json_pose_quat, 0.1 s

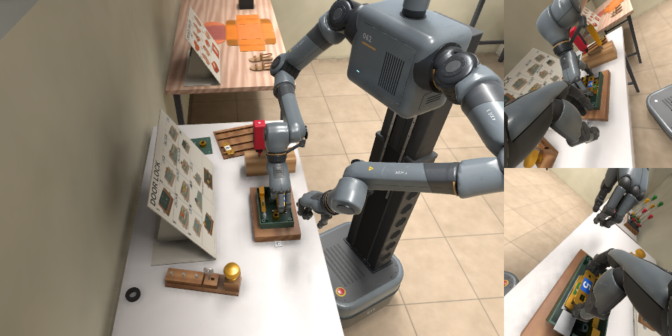R 433 0 80, -5 -10 -99, 40 91 -11, 71, tips 17 4 123, 28 91 124, 6 91 125, -13 41 62. L 426 165 144, 1 0 -100, -19 98 0, 34, tips 17 -22 124, 26 -72 124, 6 -72 125, -13 -40 66. Base. Camera 905 698 1005, -33 -65 -69, -89 47 -1
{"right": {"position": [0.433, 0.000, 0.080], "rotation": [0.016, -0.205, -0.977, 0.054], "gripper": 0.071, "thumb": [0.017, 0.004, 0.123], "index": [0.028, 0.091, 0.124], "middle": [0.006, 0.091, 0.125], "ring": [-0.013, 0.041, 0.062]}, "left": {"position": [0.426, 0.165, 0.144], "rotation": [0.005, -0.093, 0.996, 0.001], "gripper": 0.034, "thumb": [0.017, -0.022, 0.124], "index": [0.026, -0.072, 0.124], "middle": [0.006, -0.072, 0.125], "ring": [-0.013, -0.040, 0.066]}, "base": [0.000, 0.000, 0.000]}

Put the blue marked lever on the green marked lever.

{"right": {"position": [0.432, 0.000, 0.079], "rotation": [0.011, -0.205, -0.977, 0.055], "gripper": 0.056, "thumb": [0.017, 0.009, 0.123], "index": [0.028, 0.088, 0.125], "middle": [0.006, 0.089, 0.125]}, "left": {"index": [0.026, -0.071, 0.124]}}
